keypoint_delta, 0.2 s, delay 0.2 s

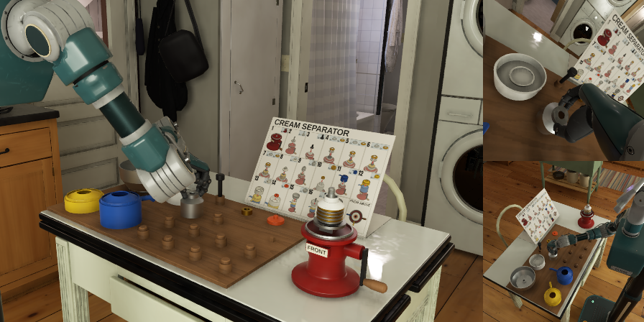R -136 481 1345, 0 100 -2, 77 1 63, 34, tips 15 21 124, 24 70 125, 7 70 125, -9 41 57, -22 41 52. Camera 1329, 0 27 96, 100 -2 0

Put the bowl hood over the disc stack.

R533440465511499511491499488t501509499i499495499m500496500r499501499l500501499
